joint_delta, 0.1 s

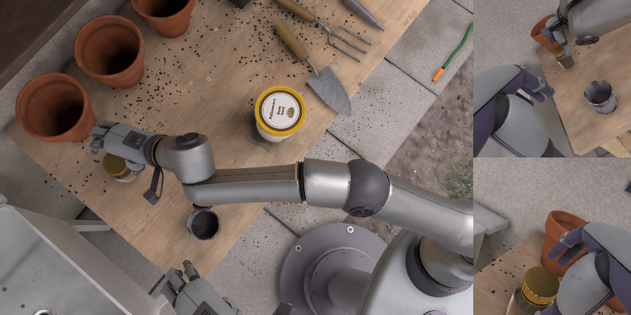R joints -19 61 54 -57 25 63, 808 -37 102, 29 22 -93, 96 -11 27, 83, tips 17 1 137, 27 102 138, 5 101 138, -16 102 134. L joints -31 13 105 -40 41 37, 503 115 213, 0 0 -100, -97 23 0, 106, tips 17 12 136, 28 -115 137, 6 -116 138, -18 -116 134. Camera 499 6 975, 8 -18 -98, -91 -42 0

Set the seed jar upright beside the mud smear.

R512508546393464610494t500503500i500497500m500495500r500496500
